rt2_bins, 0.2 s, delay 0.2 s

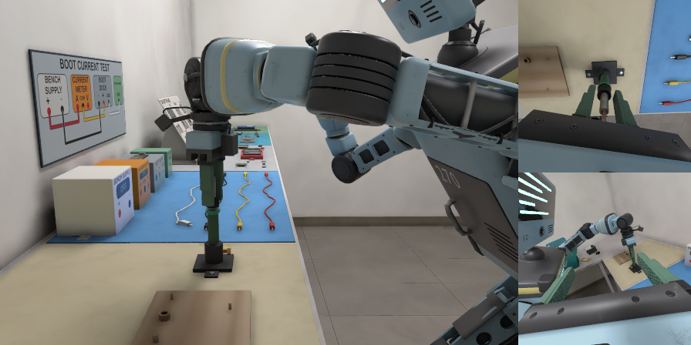R 365 -285 357, 27 96 -8, 95 -27 -12, 110. L 590 65 132, 0 1 -100, -28 -96 -1, 32. Camera 513 830 336, -1 -98 -21, -100 1 0

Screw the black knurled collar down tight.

0 128 128 128 128 128 128 0 128 128 128 129 128 214 180
